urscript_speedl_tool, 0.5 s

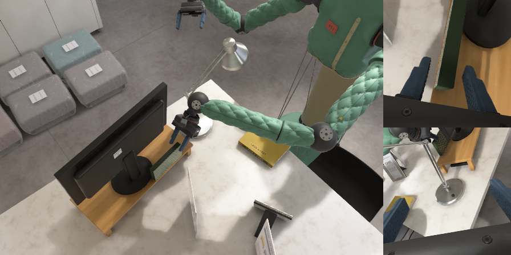R -34 1169 1332, -17 34 -92, -93 26 27, 110. L -88 1305 756, -44 74 -51, -75 0 66, 44. Camera 1498, -2 84 54, 100 2 0

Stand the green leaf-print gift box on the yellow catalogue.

speedl(in_tool([0.000, 0.000, 0.000, 0.00, 0.00, 0.00]), a=5) # right
rq_move(0) # right
speedl(in_tool([0.000, 0.003, 0.100, 0.01, -0.01, 0.00]), a=5) # left
rq_move(153) # left
